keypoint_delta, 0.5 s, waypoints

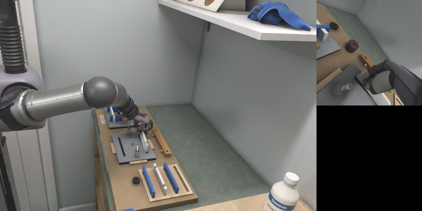R -19 613 936, 0 100 0, 95 0 31, 2, tips 13 33 103, 18 49 105, 5 48 104, -9 36 47. Base. Camera 679, 4 45 89, 100 -9 0

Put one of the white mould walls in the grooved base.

R504511505492499491483501490t501520490i499487495m500490495r500500500 B500500500
